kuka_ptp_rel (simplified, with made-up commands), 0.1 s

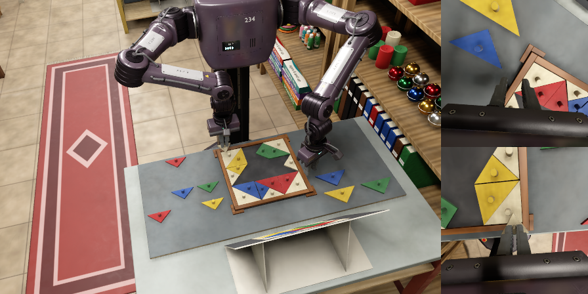R joints 99 33 -116 125 -68 -6 -4, 340 -108 72, 0 0 -100, 6 -100 0, 6. L joints 104 27 -126 88 -61 13 -2, 529 164 73, 0 0 -100, 47 -88 0, 24. Torso joints 733. Base. Camera 1328 -243 1153, -67 8 -74, 17 98 -5

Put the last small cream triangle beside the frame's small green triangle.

R: PTP_REL {A1 -0.97, A2 -5.07, A3 1.24, A4 -3.11, A5 -0.34, A6 0.68, A7 2.31}
R: GRIP(6.6)
L: PTP_REL {A1 -0.73, A2 2.60, A3 0.40, A4 -0.57, A5 -0.50, A6 -0.64, A7 -8.45}
